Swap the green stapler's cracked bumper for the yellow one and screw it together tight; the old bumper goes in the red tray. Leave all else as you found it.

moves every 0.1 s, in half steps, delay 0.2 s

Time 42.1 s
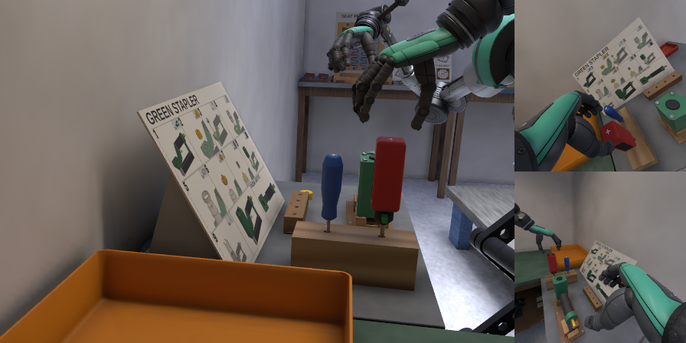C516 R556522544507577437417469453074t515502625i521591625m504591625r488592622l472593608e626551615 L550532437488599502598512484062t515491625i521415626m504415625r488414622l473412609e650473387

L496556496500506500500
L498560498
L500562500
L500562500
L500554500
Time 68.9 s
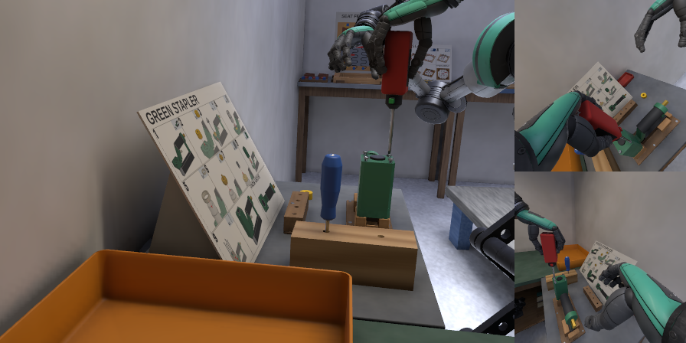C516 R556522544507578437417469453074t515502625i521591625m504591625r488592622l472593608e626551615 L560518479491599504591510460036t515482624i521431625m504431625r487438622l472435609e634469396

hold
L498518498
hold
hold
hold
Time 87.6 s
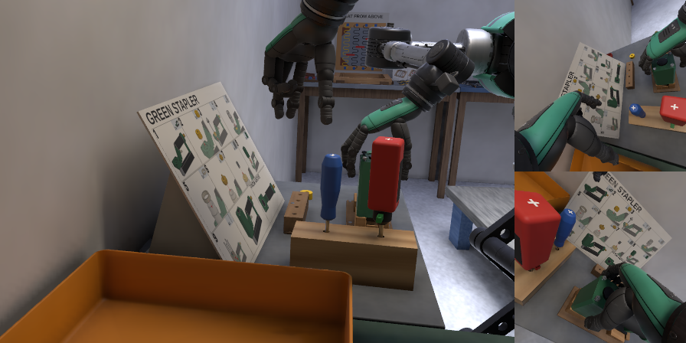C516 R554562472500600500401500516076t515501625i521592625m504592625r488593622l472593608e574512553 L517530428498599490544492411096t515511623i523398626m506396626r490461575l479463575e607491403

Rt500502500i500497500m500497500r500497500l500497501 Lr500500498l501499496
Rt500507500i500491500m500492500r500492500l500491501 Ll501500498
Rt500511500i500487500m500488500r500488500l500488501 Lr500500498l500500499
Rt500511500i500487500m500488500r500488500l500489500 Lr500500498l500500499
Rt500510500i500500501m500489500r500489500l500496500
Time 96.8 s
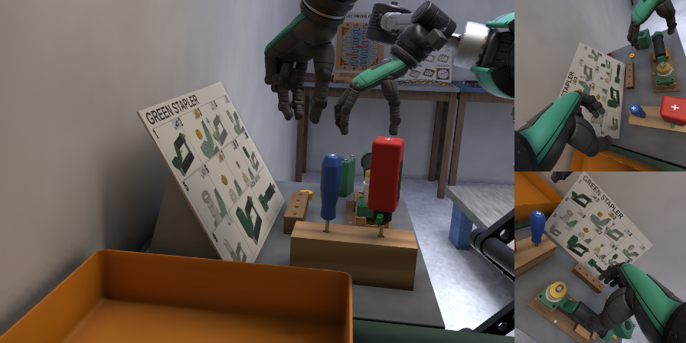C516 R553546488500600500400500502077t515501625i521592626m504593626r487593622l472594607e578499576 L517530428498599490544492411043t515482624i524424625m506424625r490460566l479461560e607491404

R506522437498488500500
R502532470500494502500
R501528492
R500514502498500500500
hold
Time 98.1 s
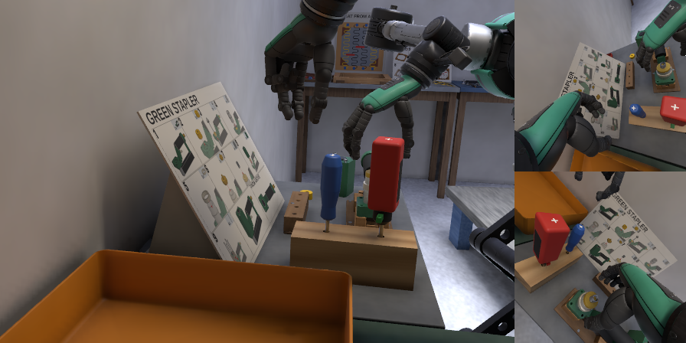C516 R554553472500600500400500491077t515501625i521592626m504593626r487593622l472594607e575502560 L517530428498599490544492411043t515482624i524424625m506424625r490460566l479461560e607491404

R502548500t500504500i500496500m500497500r500497500
R502548500t500501500i500501500m500500499
R502546500t500509500i500496500m500497499
R502544500t500501500i500499500m500499500
R500538500t500507500i500497500m500498500
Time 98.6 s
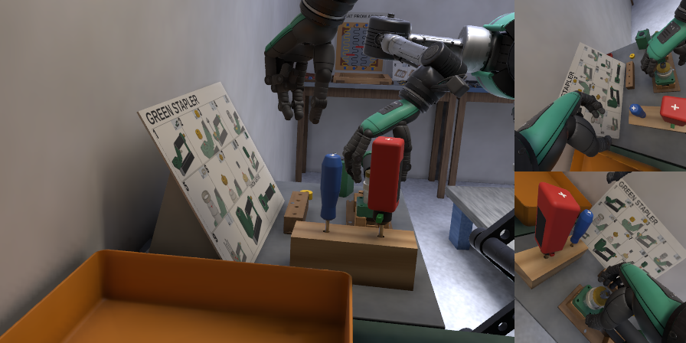C516 R555565472500600500400500491066t515506625i521587626m504587626r487587622l472589609e574507560 L517530428498599490544492411043t515482624i524424625m506424625r490460566l479461560e607491404

R500522500t500498500i500500499m500500501
hold
hold
hold
Ri500500501
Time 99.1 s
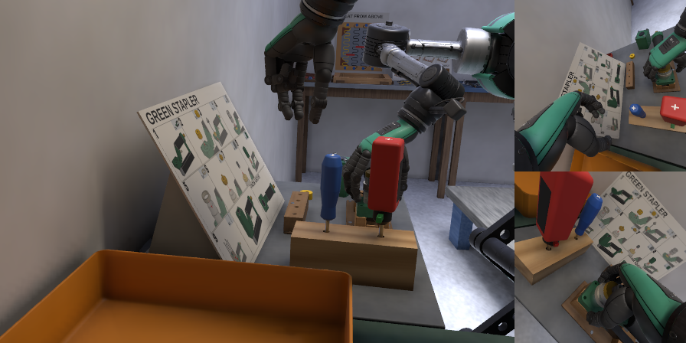C516 R555573472500600500400500491062t515509625i521586625m504586626r487586622l472589609e574510559 L517530428498599490544492411043t515482624i524424625m506424625r490460566l479461560e607491404

hold
R500498500
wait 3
Rt500504500i500496500m500494500r500494500l500496500
Rt500510500i500490500m500488500r500489500l500491500
Rt500510500i500489500m500488500r500488500l500490500
Rt500510500i500489500m500487500r500488500l500490499
Rt500510499m500494499r500495500l500490500
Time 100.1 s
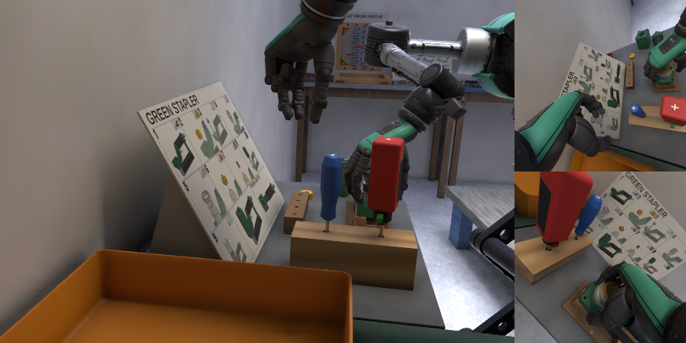C516 R555573472500600500400500491055t515511625i521582626m504581626r487581622l472584610e574510559 L517530428498599490544492411043t515482624i524424625m506424625r490460566l479461560e607491404

Rt500508500i500493500m500500499r500495500l500496500
Rt500503500m500501499r500497500l500496500
Rt500499500i500498499
Rt501512497i500492498m500493499r500495500l500495500
Rt502523493i499486496m500490498
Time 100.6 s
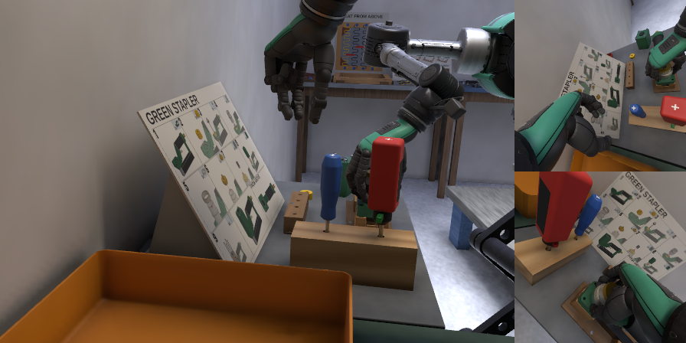C516 R554573472500600500400500491033t515524625i521570626m504574626r487570622l472572609e574510559 L517530428498599490544492411043t515482624i524424625m506424625r490460566l479461560e607491404

Rt501515496i499490498m500493498r500497500
Rt501514496i499490498m501493498
Rt501515496i500489498m501492498
Ri500489497
Rt500516495
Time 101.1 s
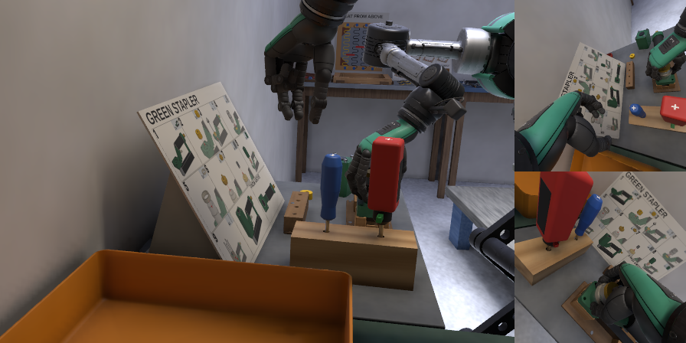C516 R554573472500600500400500491029t516527624i521569625m503573626r487565622l472567609e574510559 L517530428498599490544492411043t515482624i524424625m506424625r490460566l479461560e607491404

R502488502t500511497i499492498m500493498
R502470502t500512497i499492498
R500456502t500514496i499491497m500492497r500498499
R500452502t500509498i499493498m501494498
R496450506t500510497
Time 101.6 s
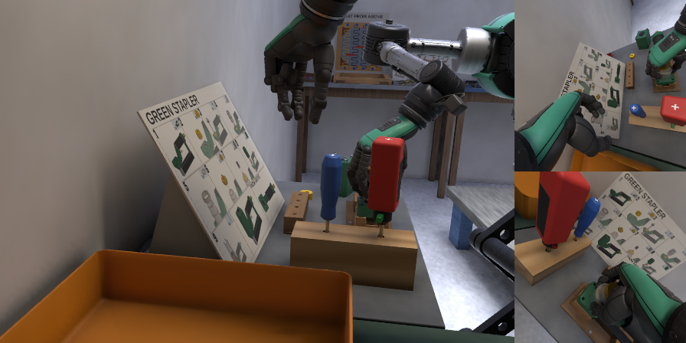C516 R555570472500600500400500491029t516527624i522568625m504573626r487565622l472567609e574509559 L517530428498599490544492411043t515482624i524424625m506424625r490460566l479461560e607491404

R493452516500502500500t501514496i499492498m501494498
R484448531500506500500t501518495i499491498m500493498
R475442550500508500500t501521494i499489497m500492498
R468440566500510500500
R463446577502510500500t501522494i499487497m501490498l500498500
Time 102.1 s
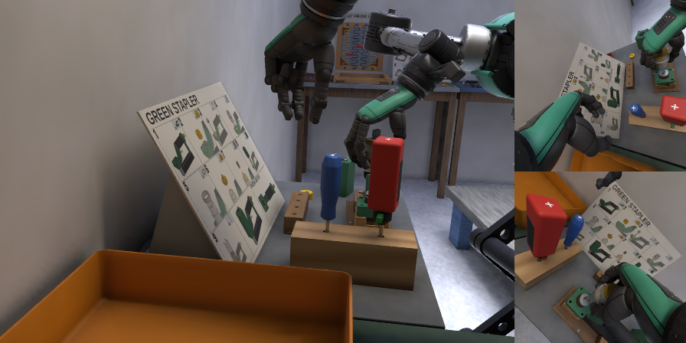C516 R553557476500600500400500493029t515526624i521567625m504572625r487564621l472567609e575503563 L517530428498599490544492411043t515482624i524424625m506424625r490460566l479461560e607491404

R461458581502510500500t501521494
R459476585500512500500t501519494i500488497
R456488587500512500500t500517495i500490497m500491497
R454494591500512500500t500513497i500492498m500493498
R454496593502514500500t500511497i499493498
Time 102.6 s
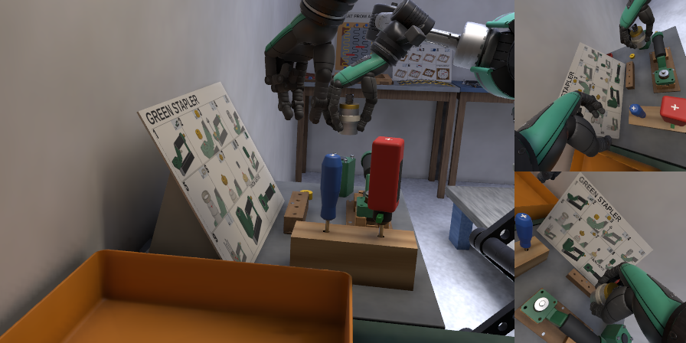C516 R543545497500600500400500503028t515527624i521567625m504572626r487564621l472566609e580500581 L517530428498599490544492411043t515482624i524424625m506424625r490460566l479461560e607491404

R456498593502514500500t500510498i499495499r501500500
R456502591500512500500t500509498m501494498
R456506589500512500500
R459518581500510500500t500509498i500496499r500501500e529508538
R466538570500508500500t500508498
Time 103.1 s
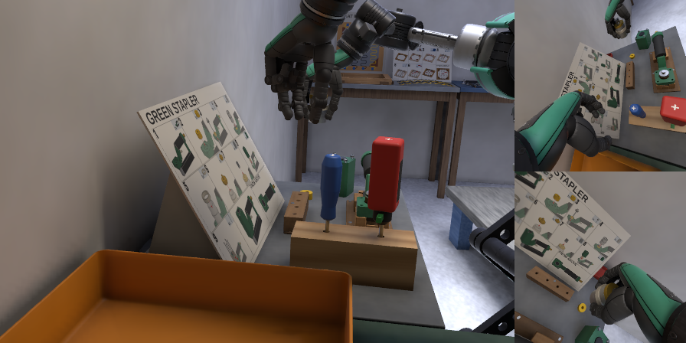C516 R530544522500600500401500515029t515526624i521567625m504572626r488564621l472566609e588503597 L517530428498599490544492411043t515482624i524424625m506424625r490460566l479461560e607491404

R472558560502508502500
R477580550502506500500t500509498i499496499
R479588543500504500500t500511498
R481590541498504500500t500512497i499495498
R481588541500504502500
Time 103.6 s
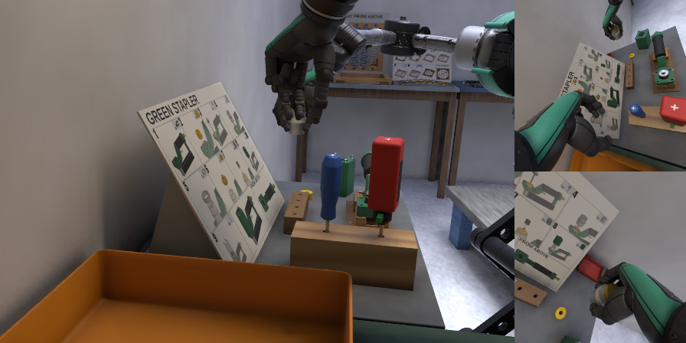C516 R521557541500600500403500522029t515525624i522567625m504572626r488565621l472566609e594508605 L517530428498599490544492411043t515482624i524424625m506424625r490460566l479461560e607491404

R482586539500504502500i500495499
R486578529t501513497i500494499m500493498r500499500
R493566514500502500500t501515496i500493499
R498550504
R500532502i499493498m500492498l500499500
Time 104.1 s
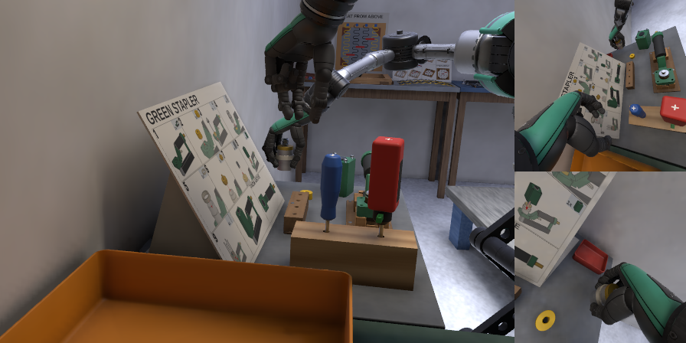C516 R515581551500600500403500525029t515526624i521567625m504572626r488566621l472566609e596516608 L517530428498599490544492411043t515482624i524424625m506424625r490460566l479461560e607491404

R502520500t500513497
R502516500t500512497i499494498
R500510500m501493498r500499500
Rt500511497
Ri500495499
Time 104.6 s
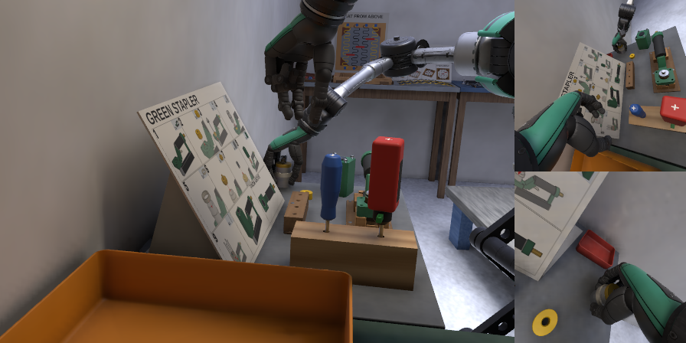C516 R515591552501600500403500526028t515526624i521566625m503572626r488565621l472565609e595520607 L517530428498599490544492411043t515482624i524424625m506424625r490460566l479461560e607491404

Rt501512497r500499500
Rt501514497
Rt500507499i499497499m500497499
Rt499500500i499500500m500499500r500501500
Rt500499500i500501500m500501500l500501500
Rt500498500i500502500m500502500r500502500l500502500
Rt500498500i500502500m500502500r500503500l500503500
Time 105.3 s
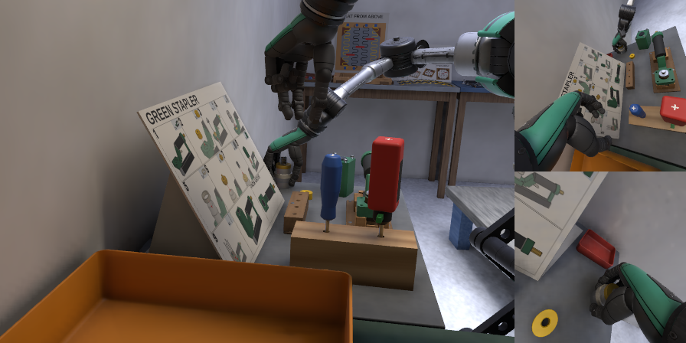C516 R515591552500600500403500526030t515524624i521567625m504572626r488565621l472565609e595520606 L517530428498599490544492411043t515482624i524424625m506424625r490460566l479461560e607491404

Rt500497500i500503500m500503500r500504500l500504500
R500500500t500492500i500510500m500508500r500512500l500512500
Rt500487500i500515500m500512499r500513500l500520500
Rt500487500i500514500r500514500
Ri500509500r500510500l501510499
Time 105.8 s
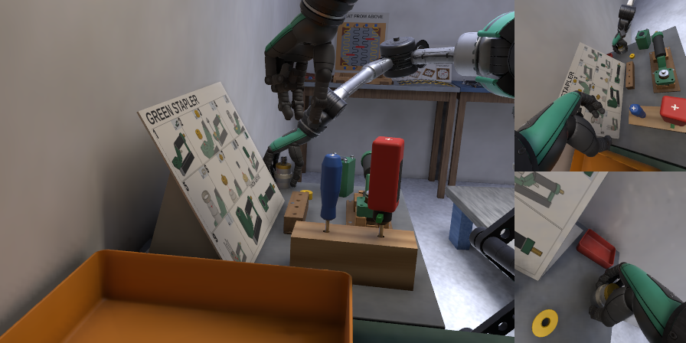C516 R515591552500600500403500526043t515519624i521574625m504578626r488573622l472574610e595520606 L517530428498599490544492411043t515482624i524424625m506424625r490460566l479461560e607491404

Rt500496500l501503499
hold
Rl500501500
hold
R502488500 L503502508500496500500
R502470500e500484502 L506508524502488500500
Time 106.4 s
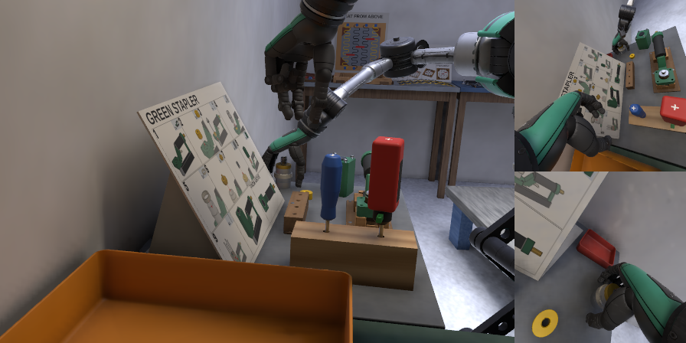C516 R515591552500600500403500526063t515508624i521586625m504586625r487586622l472589609e595520606 L517530428498599490544492411043t515482624i524424625m506424625r490460566l479461560e607491404

R500450500 L509516544502480502500
R500436500 L512522557502472502500
R502432500 L518524565504468502500
R504432500500498500500 L526528566504466502500
R514436497500492500500 L536530564504466502500
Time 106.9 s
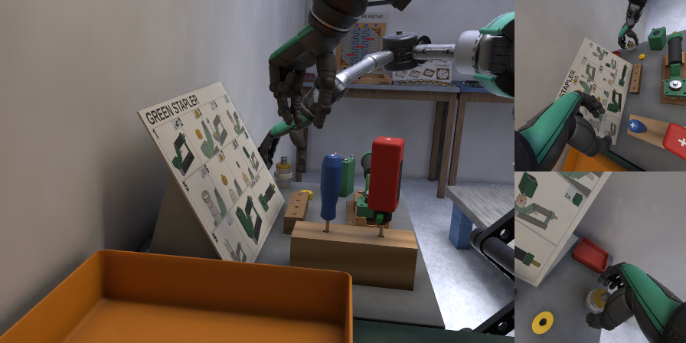C516 R515580552500600500403500526063t515508624i521586625m504586625r487586622l472588609e596516608 L519534439500600491559493420043t515482624i524424625m506424625r490460566l479461560e611489400

R526440494500484500500 L542530559506466502500
R537440490500476500500 L546530557506464502500
R549442489500472500500 L548530555504464502500e518474501
R555442486500468498500 L548530555504466500500e510486501
R557442484500466498500 L548530555504464500500e500494504
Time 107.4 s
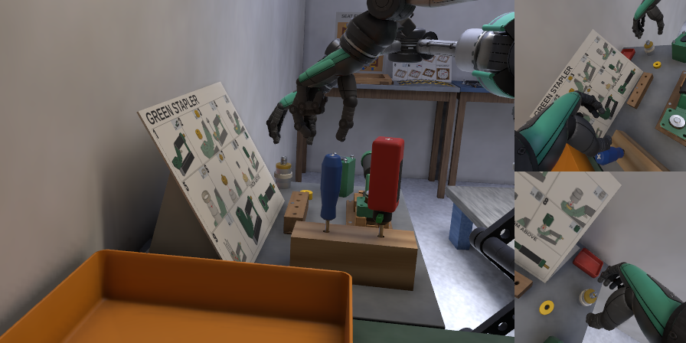C516 R522563550499600500401499512063t515508624i521586625m504586625r487586622l472588609e601511612 L529543455500600495582497443043t515482624i524424625m506424625r490460566l479461560e618482398

R559440484500466498500 L552530553504464502500e498498502
R559440486500466498500 L561532548504466502500e494508500
R559440486500468498500 L569534542504468500500e496508498
R559440484500468498500 L570532534504472500500e498500502
R559440484500468498500 L556534522504480500500e496498504
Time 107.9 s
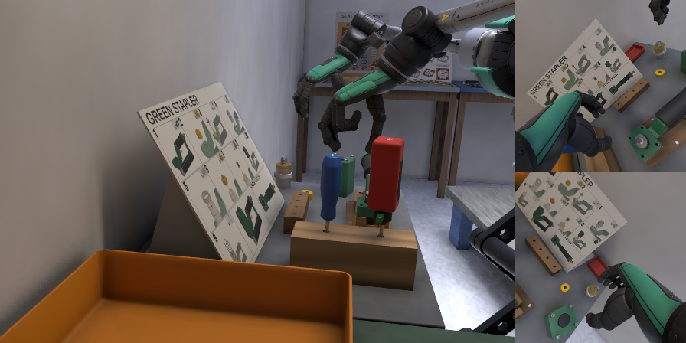C516 R538547546500600500402500481063t515508624i521586625m504586625r487586622l472588609e611509619 L544551470500600498596499472043t515482624i524424625m506424625r490460566l479461560e618481398

R559440484500470498500 L531540512502490500500e488506507
R551448487498476498500 L510534503
R537460490498484498500 L502516500
R524474492500490498500
hold
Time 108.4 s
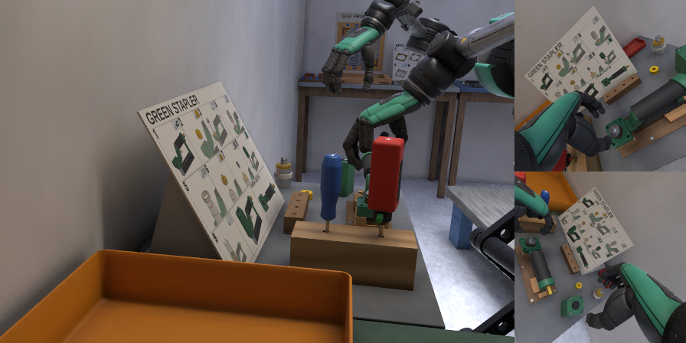C516 R552533542499600500410499457063t515508624i521586625m504586625r488586622l472588609e618507622 L554560474500600500599500484043t515482624i524424625m506424625r490460566l479461560e617482399

hold
hold
hold
hold
hold
hold
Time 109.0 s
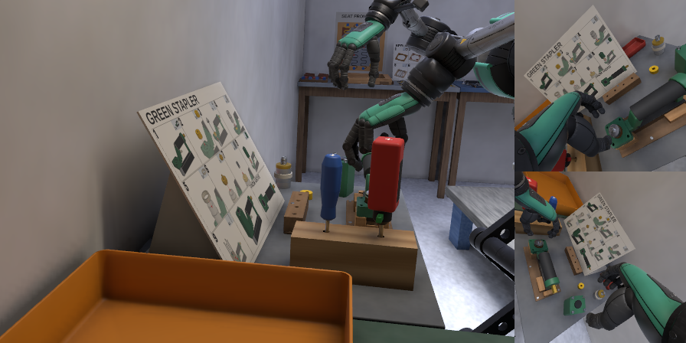C516 R555529541500600500411500453063t515508624i521586625m504586625r488586622l472588609e618506622 L554560474500600500599500484043t515482624i524424625m506424625r490460566l479461560e617482399

L500516500500498500500
L500532500
L500538498
L500538498
L500534498
L500530498
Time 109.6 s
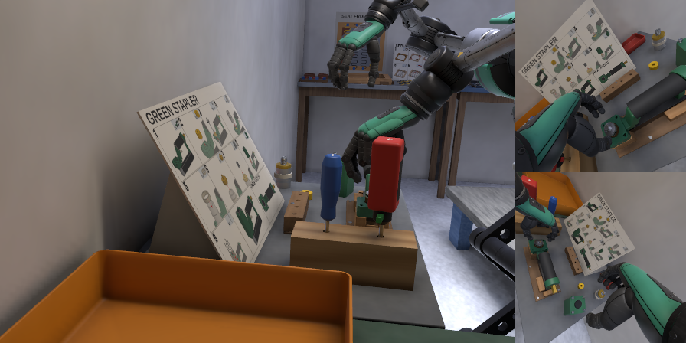C516 R555529541500600500411500453063t515508624i521586625m504586625r488586622l472588609e618506622 L554567474500600500599500485043t515482624i524424625m506424625r490460566l479461560e615484399

L500524500
L500518500
L500514500
L500512500
L500508500
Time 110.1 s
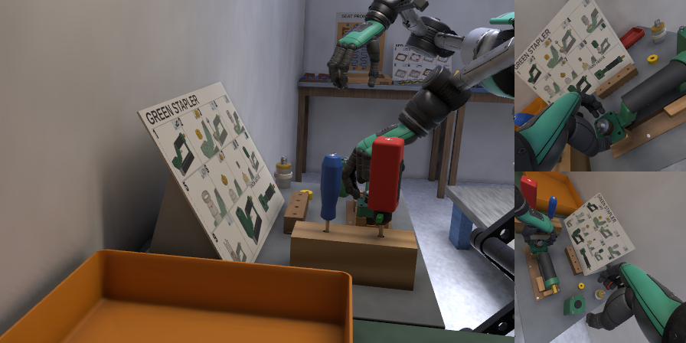C516 R555529541500600500411500453063t515508624i521586625m504586625r488586622l472588609e618506622 L554574474500600500599500485043t515482624i524424625m506424625r490460566l479461560e612487400

hold
hold
L500492500t501500501
L500486500
L500488500
hold
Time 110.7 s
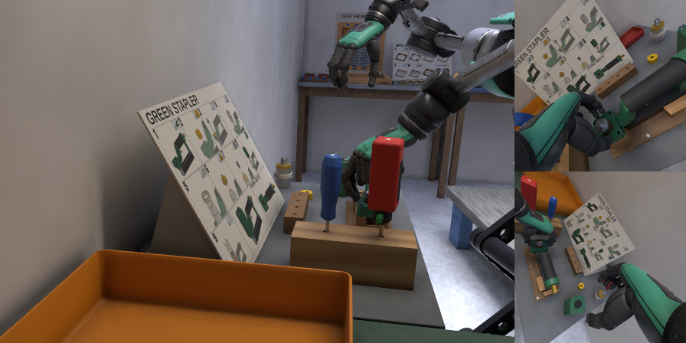C516 R555529541500600500411500453063t515508624i521586625m504586625r488586622l472588609e618506622 L554574474500600500599500485044t515482624i524424625m506424625r490460566l479461560e611488401

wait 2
Lt500494499i500505500m500504500
hold
Lm500504500
Lt500497500i500505500m500504500
Lt500497500m500504500
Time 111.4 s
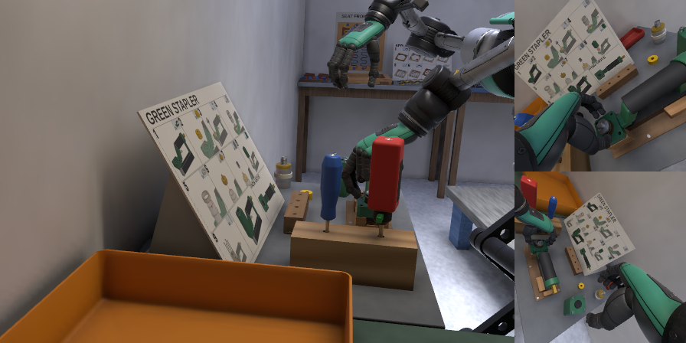C516 R555529541500600500411500453063t515508624i521586625m504586625r488586622l472588609e618506622 L554573474500600500599500485037t515478624i524428625m506427625r490460566l479461560e612487400

Li500505500m500504500
Lt500502500i500505500m500504500
Li500505500m500504500
Li500505500m500504500
Li500505500m500504500
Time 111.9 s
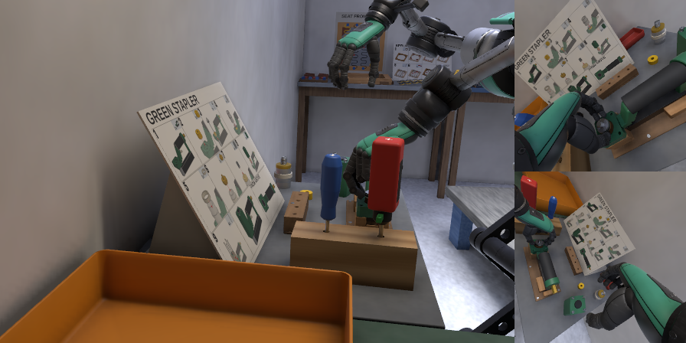C516 R555529541500600500411500453063t515508624i521586625m504586625r488586622l472588609e618506622 L554573474500600500599500485028t515476624i524434625m506433625r490460566l479461560e612487400

Li500505500m500504500
Lm500504500
Li499500499m500502500
Lt500494499i499502499m500500499
Lt501489499i499504499m500502499r500499498l500499498
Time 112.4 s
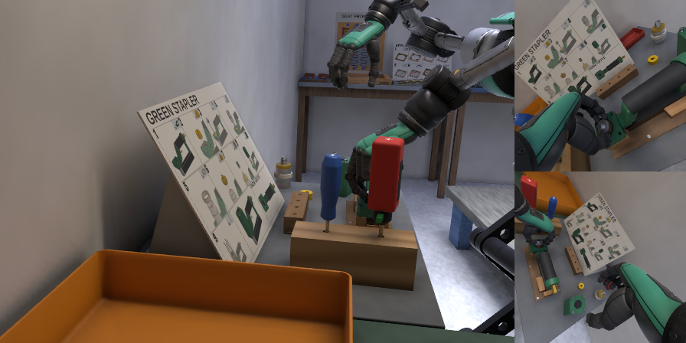C516 R555529541500600500411500453063t515508624i521586625m504586625r488586622l472588609e618506622 L554573474500600500599500485026t515479624i525440626m506438625r490460566l479461560e612487400

Lt500490499r500500497l501500497
Li499506499m500504499
Li499506498r500500497l501499497
Lr500500497l501499498
Ll500500498
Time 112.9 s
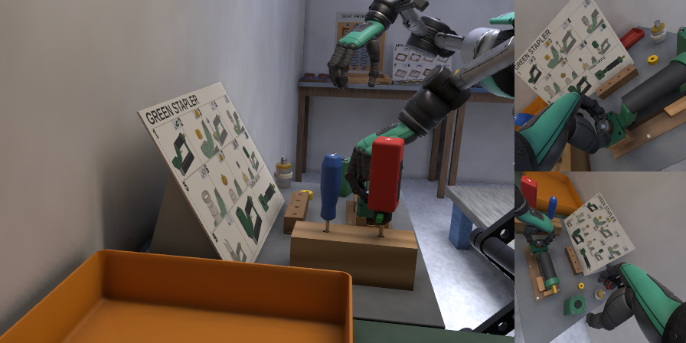C516 R555529541500600500411500453063t515508624i521586625m504586625r488586622l472588609e618506622 L554573474500600500599500485024t515477624i524439626m506437625r490460564l479461557e612487400

Lr500500497l500500498
Rt500506500i500494500m500495500r500494500l500494500 L502488498
Rt500512500i500489500m500489500r500489500l500489500 L502470500
Rt500506500i500497500m500499500r500495500l500495500 L500456500r500499498l500499498
Rt501519497i500491499m500495499r500496500l500496500 L500450500
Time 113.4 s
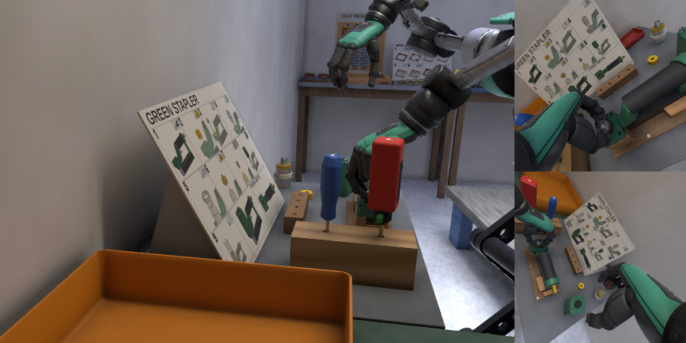C516 R555529541500600500411500453062t515508624i521585625m504586625r488585622l473587609e618506622 L554572473500600500599500485023t515477624i524440625m507438625r490460560l479460554e612486400

R501502488500502500500t500501500i500497500m500497500r500497500l500498500 L498450500e516484495
R500510468500506500500t500501500i500496500m500496500l500496500 L496452500500502500500t502492499r500499499l500499499e514488495
R500520444500510500500m500496501l500498500 L488456499500504500500e512488497
R499528422500514502500t501511498i500494499m500499500 L478460499498506500500e506490502
R498532408500516502500t502525494i499488498m500495499e424476447 L462462498498514498500t501491498i499504499r500499499
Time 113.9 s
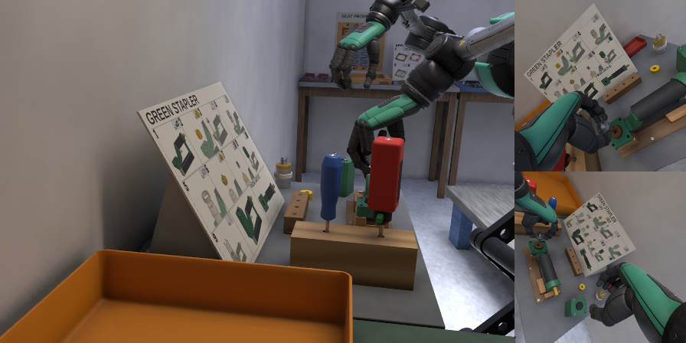C516 R555530538500600500411500455040t515521624i521575625m504577625r488576622l472578609e616506621 L554560474500600500599500484023t515477625i524440625m507438625r490459558l478459552e617482399

R500532404500516502500t500498500i500501500m500499500e420472433 L438460498498522498500
R500532402500518502500t499490502e419476421 L423460493498528500500
R500536402500518500500e420478411 L423464483496532500500t501491498i499506498r499499499
R498534402498516500500 L430468468496536500500t501490498m499505498
R500532402498516502500 L439470454496538500500t501488498i499507498
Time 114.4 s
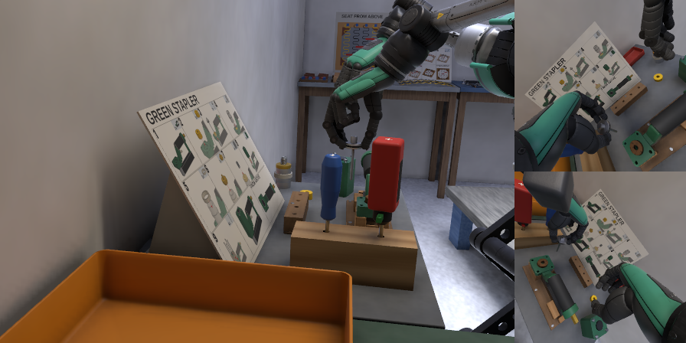C516 R555539514500600501405500469032t515526623i521572625m504574625r488575622l472577609e595499605 L541549473501600498595499469023t515477624i524440626m507438625r490458557l478458551e615481401

R502534402500516502500 L448472445498536500500
R500534402500514502500 L452472443496536500500m500505498
R500534406498514502500 L454474443496538500500
R500532412498512500500 L454474443496538500500
R500534434500508500500 L460474438496536500500
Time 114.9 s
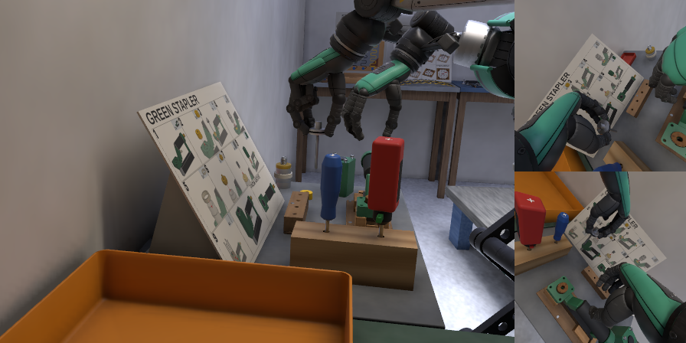C516 R554549487500600501401500484040t515520624i521574625m504574625r488575622l472577609e579497576 L524541461501600495579496439023t515477625i525440626m506438625r489457556l478458551e611489400

R500538466 L472472432496532500500
R501532490 L487474425496530500500
R502514500 L501474418496526500500
L509476421496522498500
L512480437496516498500
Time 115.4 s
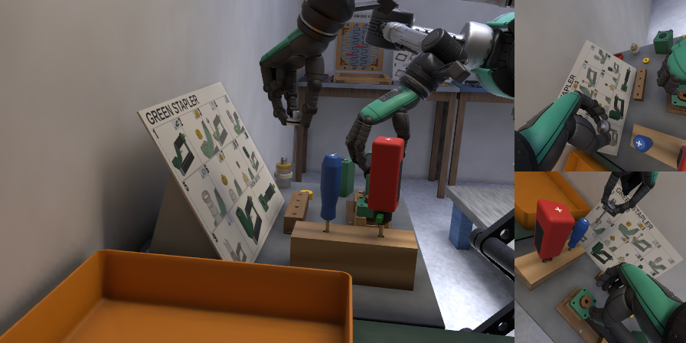C516 R554558472500600501400500490040t515520624i521574625m504574625r488575622l472577609e575501560 L515534443499600492555494417023t515477625i525440626m506438625r489457556l478458551e606494403

L507488459498510500500
L503494484t500490497i498505498m500504498
Lt500492498m500503499
hold
hold
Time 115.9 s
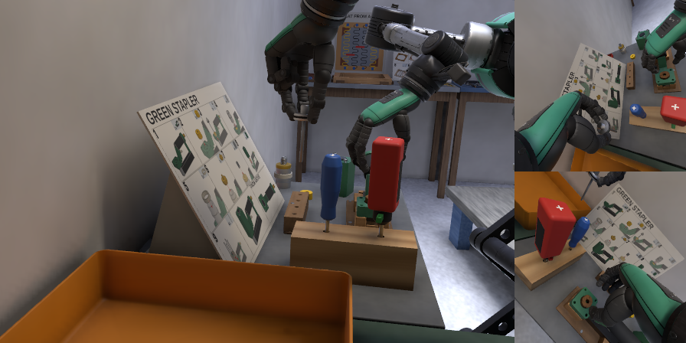C516 R554559472500600500401500490040t515520624i521574625m504574625r488575622l472577609e575501560 L517530428498600491544493411023t515477625i525440626m506438625r489457556l478458551e607495402

R500500500
hold
hold
R500518500
R500536500498502500500
R502544500
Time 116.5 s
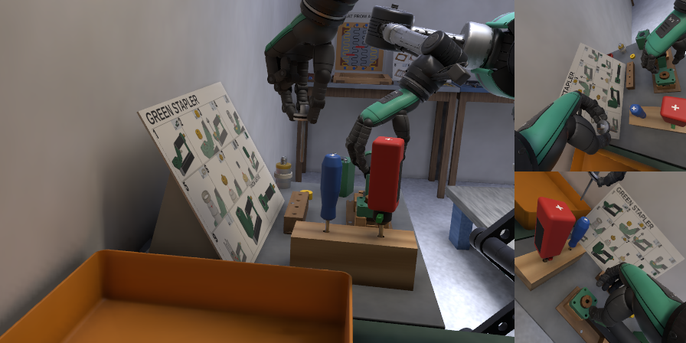C516 R554559472500600500401500490040t515520624i521574625m504574625r488575622l472577609e575501560 L517530428498600490544492411023t515477624i524440625m506438625r489457556l478458551e607495403

R502542500
R502536500
R500526500
R500520500
R500514500
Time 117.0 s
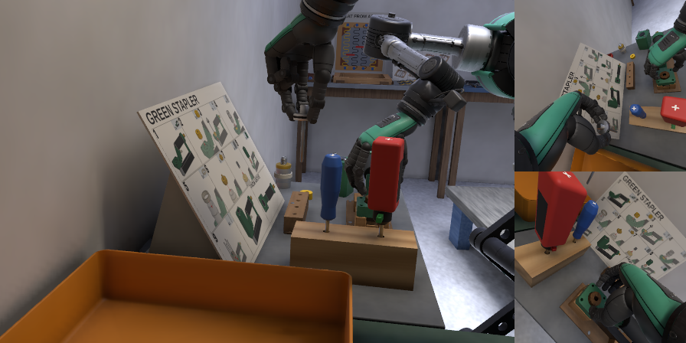C516 R554570472500600500400500491040t515520624i521574625m504574625r488575622l472577609e574506559 L517530429498600490544492411023t515477624i524440625m506438625r489457556l478458551e607495403

R502512500
R502510500 Li499504499
R500506500
hold
hold
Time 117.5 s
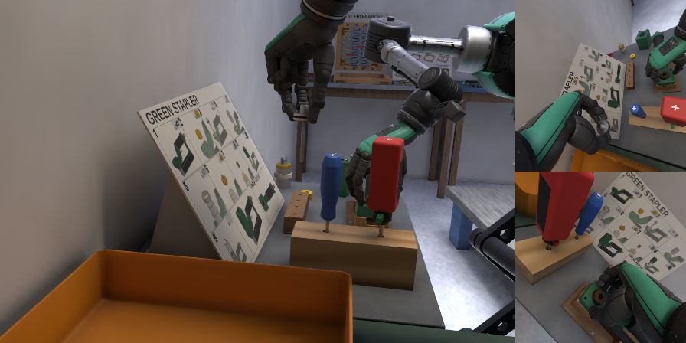C516 R554574472500600500400500491039t515520624i521574625m504574625r488575622l472577609e574508558 L517530429498600490544492411023t515477624i524440626m506438625r489457556l478458551e607495403

hold
hold
hold
R500502502m500501501
hold
Ri500500501
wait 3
R500500500i500500499m500501500
hold
hold
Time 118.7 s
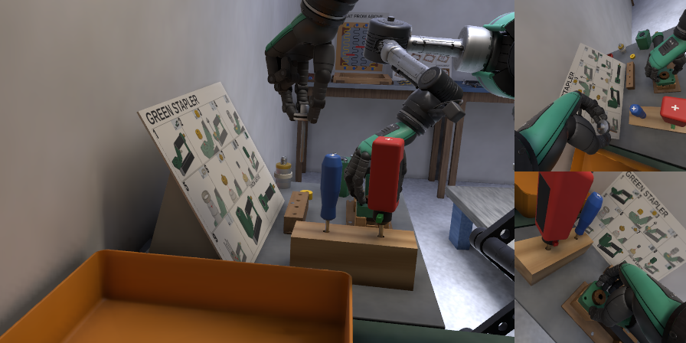C516 R554574472500600500400500491040t515520624i521574626m504574626r488575622l472577609e574508559 L517530429498600490544492411024t515477624i524440626m506438625r489457556l478458551e607495403

hold
Rt500503500i500498500m500498500r500497500l500498500
Rt500509500i500492500m500492500r500491500l500492500
Rt500511500i500489500m500488500r500488500l500489500
Rt500501500i499500500m500499500r500495500l500495500
Rt501504499i500501500m500501499r500499500l500498500
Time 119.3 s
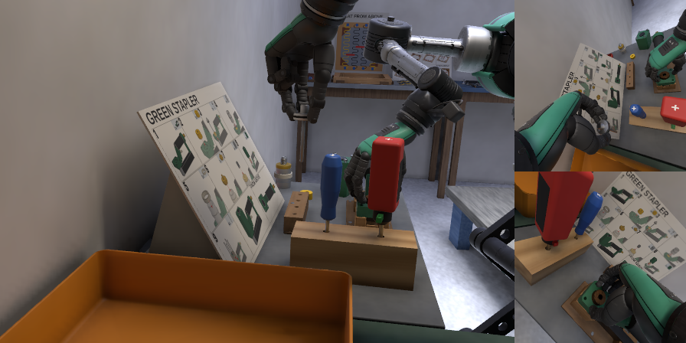C516 R554574472500600500400500491035t515522624i521572625m504572625r488572622l472575609e574508558 L517530429498600490544492411024t515477624i524440626m506438625r489457556l478458551e607495403

Rt501506498i500501500m500500499
Rt501510498i500495499m500496499r500499500l500498500
Rr500497500l500497500
Ri500496499m500494499
Rl500498500
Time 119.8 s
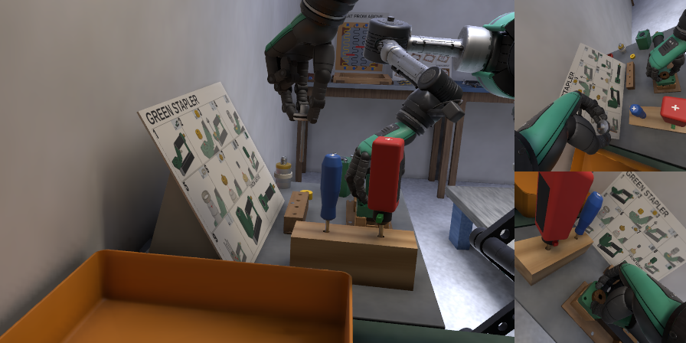C516 R554574472500600500400500491024t516530624i521568625m504570625r487566622l472568609e574508558 L517530429498600490544492411024t515477624i524440626m506438625r489457556l478458551e607495403

Rr500499500
R502496500r500499500l500499500
R502480500t500507498m501494499
R500462502
R498452504
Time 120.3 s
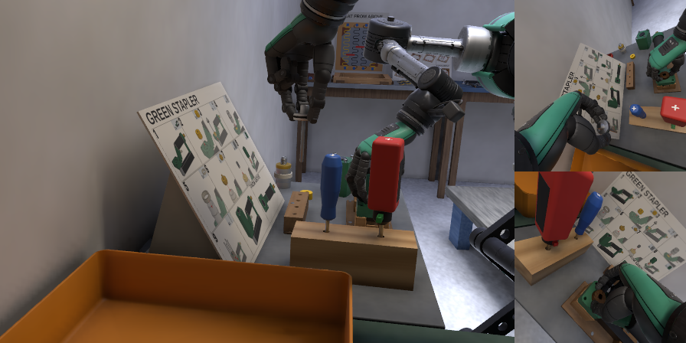C516 R554574472500600500400500491023t516530624i521566625m504569626r488563622l472565609e574508558 L517530429498600490544492411024t515477624i524440626m506438625r489457556l478458551e607495403

R497446508500502500500
R491436519
R486426531502504502500
R481416539
R479412543500504502500t499508498i500497500m500494498l500499500
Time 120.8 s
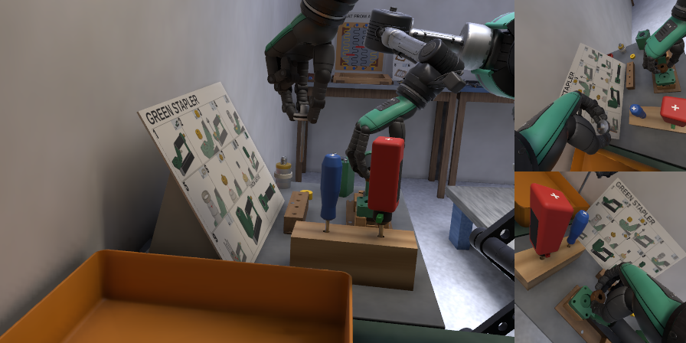C516 R553560474500600500400500492023t516530624i521566625m504569626r488563622l472565609e575502562 L517530428498600490544492411024t515477624i524440626m506438625r489457556l478458551e607495403

R479410543500506502500
R479410543500506502500
R475412546500504502500
R473420548502504502500
R463438552502506504500
